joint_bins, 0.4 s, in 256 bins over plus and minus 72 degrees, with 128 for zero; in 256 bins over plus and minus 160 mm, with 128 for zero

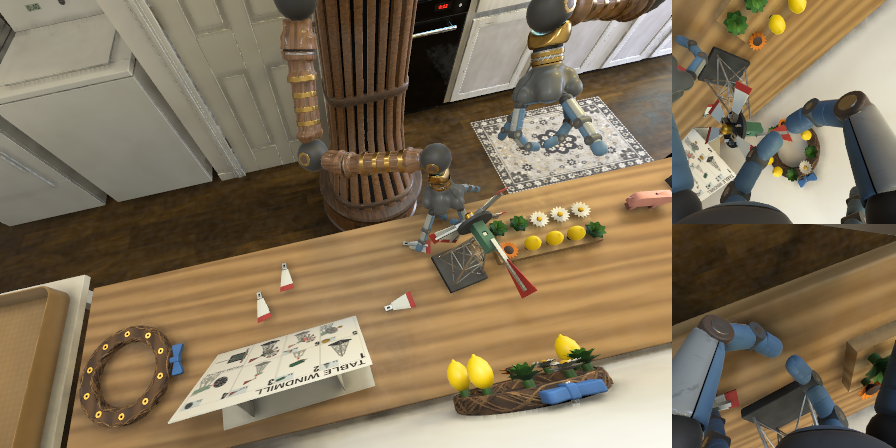R joints 21 32 -68 105 28 -93 28, 627 102 813, 25 26 -93, 82 45 35, 13, tips 0 -16 163, 146 0 158, 0 16 163, -144 1 159. L joints 62 84 -77 138 57 -91 -17, 649 238 1150, 64 -1 -77, -2 100 -3, 13, tips 0 16 163, 146 0 157, 0 -16 163, -146 0 158. Torso joints 333. Base. Camera 1043 -287 1754, -47 2 -88, 20 97 -9

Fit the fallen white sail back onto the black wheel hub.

136 123 125 135 125 124 125 17 128 128 128 128 128 128 128 128 128 130 127 130 128 128 128 128 128 128 128 16 128 128 128 128 128 128 128 128 128 128 128 128 128 128 128 128
